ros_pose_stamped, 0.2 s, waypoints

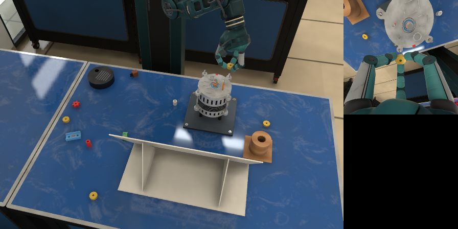R 351 383 215, -1 -1 -100, -76 -65 1, 19, tips 0 -18 151, 15 9 151, -16 9 151. Base. Camera 1214 387 981, -61 -16 -78, -24 97 -1
pose: {position: {x: 0.3511, y: 0.3827, z: 0.2154}, orientation: {x: 0.910, y: -0.415, z: -0.001, w: 0.004}}
gripper: {position: 0.0195}
thumb: {thumb_x: 0.0000, thumb_y: -0.0183, thumb_z: 0.1513}
index: {index_x: 0.0153, index_y: 0.0088, index_z: 0.1512}
middle: {middle_x: -0.0158, middle_y: 0.0091, middle_z: 0.1512}
base: {forward: 0.0000, left: 0.0000, turn_left: 0.000}

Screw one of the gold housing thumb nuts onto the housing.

pose: {position: {x: 0.3533, y: 0.3837, z: 0.1983}, orientation: {x: 0.911, y: -0.411, z: 0.000, w: 0.000}}
gripper: {position: 0.0047}
thumb: {thumb_x: 0.0000, thumb_y: -0.0040, thumb_z: 0.1445}
index: {index_x: -0.0026, index_y: -0.0015, index_z: 0.1412}
middle: {middle_x: 0.0020, middle_y: -0.0012, middle_z: 0.1412}
